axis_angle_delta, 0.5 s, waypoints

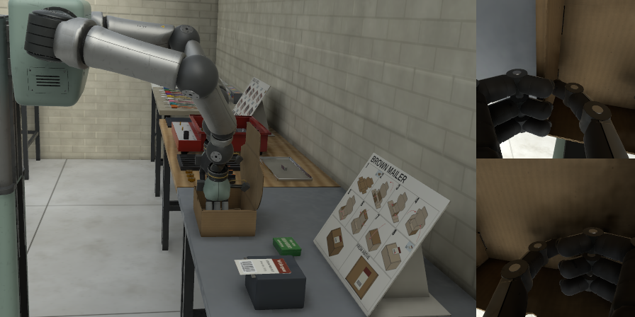R 497 -30 820, 1 30 -96, -1 -96 -30, 0, tips 0 -1 144, 23 11 108, 0 11 108, -23 11 108. L 501 90 858, 1 19 -98, -2 -98 -19, 0, tips 0 2 145, 23 -12 109, 0 -11 108, -23 -11 108. Base. Camera 252 -1653 1415, 18 95 -24, 98 -17 5

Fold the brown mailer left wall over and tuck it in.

right position: 0.0 -0.3 -1.5; rotation: -0.98 0.09 -0.20 0.8; gripper: 0.0; thumb: 0.0 -0.3 0.3; index: 0.0 0.0 0.1; middle: 0.0 -0.1 0.1; ring: 0.0 0.0 0.1
left position: 0.1 -0.5 -2.0; rotation: 0.91 0.32 0.27 1.4; thumb: 0.0 -1.1 -0.5; index: 0.0 0.0 0.0; middle: 0.0 0.0 0.1; ring: 0.0 0.0 0.0
base: 0.0 0.0 0.0
